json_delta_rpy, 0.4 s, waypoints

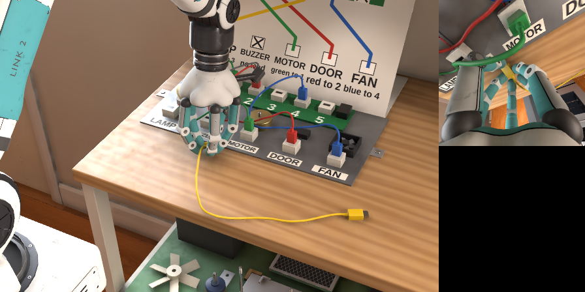R 541 -46 844, -21 -1 -98, -98 -7 21, 29, tips 0 -31 145, 14 -4 149, 11 15 146, -11 15 147, -15 -4 149. Base. Camera -264 -532 1583, 68 39 -62, 47 -88 -4

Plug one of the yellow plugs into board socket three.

{"arm": {"position": {"x": 7.0, "y": 0.8, "z": 4.3}, "rotation": {"roll": 0.0, "pitch": -3.8, "yaw": 0.0}, "grip": 0.20, "thumb": {"thumb_x": 0.0, "thumb_y": -3.2, "thumb_z": 2.3}, "index": {"index_x": -5.7, "index_y": -0.1, "index_z": -2.2}, "middle": {"middle_x": -0.1, "middle_y": -0.3, "middle_z": -0.1}, "ring": {"ring_x": 0.1, "ring_y": -0.3, "ring_z": -0.1}, "little": {"little_x": 5.0, "little_y": 0.3, "little_z": -2.1}}, "base": {"forward": 0.1, "left": 0.0, "turn_left": 0.0}}
